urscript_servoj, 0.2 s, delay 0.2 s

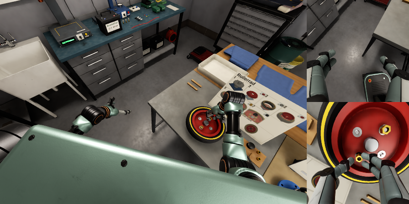R joints 15 9 87 9 -101 -97, 496 -294 100, 0 0 -100, -11 99 0, 16, tips 0 -17 146, 12 16 146, -12 16 147. L joints -32 35 127 21 -53 103, 402 300 151, 60 -11 -79, -18 -98 0, 107, tips 0 63 145, 12 -61 147, -12 -62 147. Torso joints 931. Base. Camera 119 16 797, 50 12 -86, 23 -97 0
servoj([0.2559, 0.1542, 1.5133, 0.1526, -1.7683, -1.6916]) # right
rq_move(222) # right
set_thumb([0.000, -0.017, 0.146]) # right
set_index([0.012, 0.016, 0.146]) # right
set_middle([-0.012, 0.016, 0.147]) # right
servoj([-0.5506, 0.6075, 2.2198, 0.3745, -0.9252, 1.7914]) # left
rq_move(38) # left
set_thumb([0.000, 0.063, 0.145]) # left
set_index([0.012, -0.061, 0.147]) # left
set_middle([-0.012, -0.062, 0.147]) # left
set_torso([0.931])
set_base([0.000, 0.000, 0.0000])

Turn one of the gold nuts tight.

servoj([0.2626, 0.1456, 1.4832, 0.1426, -1.7477, -2.6369]) # right
rq_move(223) # right
set_thumb([0.000, -0.018, 0.146]) # right
set_index([0.012, 0.016, 0.147]) # right
set_middle([-0.012, 0.017, 0.147]) # right
rq_move(39) # left
set_middle([-0.012, -0.062, 0.146]) # left
set_base([0.000, 0.000, 0.0001])
